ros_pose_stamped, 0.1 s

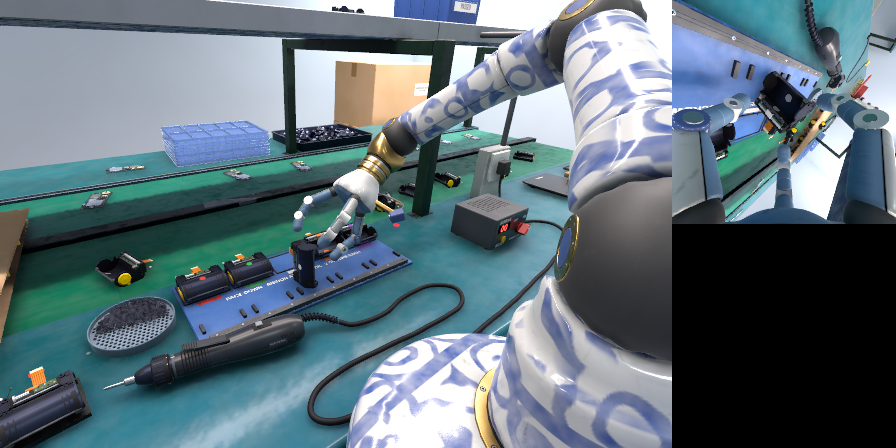R 499 -61 84, -1 76 -65, 13 64 75, 84, tips 0 -50 147, 43 25 147, -43 25 147. Base. Camera 41 283 399, 69 -57 -44, -63 -78 3
pose: {position: {x: 0.4995, y: -0.0608, z: 0.0836}, orientation: {x: -0.059, y: -0.906, z: -0.418, w: 0.031}}
gripper: {position: 0.0841}
thumb: {thumb_x: 0.0000, thumb_y: -0.0505, thumb_z: 0.1466}
index: {index_x: 0.0431, index_y: 0.0248, index_z: 0.1467}
middle: {middle_x: -0.0433, middle_y: 0.0249, middle_z: 0.1466}
base: {forward: 0.0000, left: 0.0000, turn_left: 0.000}

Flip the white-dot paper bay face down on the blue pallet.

pose: {position: {x: 0.5009, y: -0.0569, z: 0.1061}, orientation: {x: -0.116, y: -0.935, z: -0.336, w: 0.013}}
gripper: {position: 0.0851}
thumb: {thumb_x: 0.0000, thumb_y: -0.0511, thumb_z: 0.1466}
index: {index_x: 0.0439, index_y: 0.0252, index_z: 0.1467}
middle: {middle_x: -0.0431, middle_y: 0.0249, middle_z: 0.1466}
base: {forward: 0.0001, left: 0.0000, turn_left: 0.000}
